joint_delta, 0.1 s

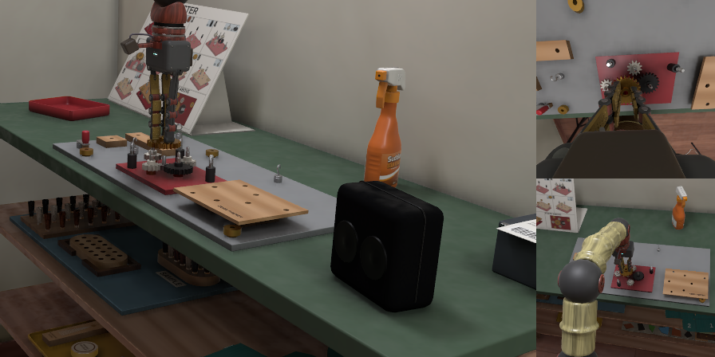R joints -10 9 28 89 0 54 0, 590 95 102, 0 -1 -100, 16 -99 1, 19. Torso joints 294. Base. Camera 68 -1362 435, 44 86 -26, 89 -44 7

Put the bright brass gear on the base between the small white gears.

R501502503502501495499491 B500500500
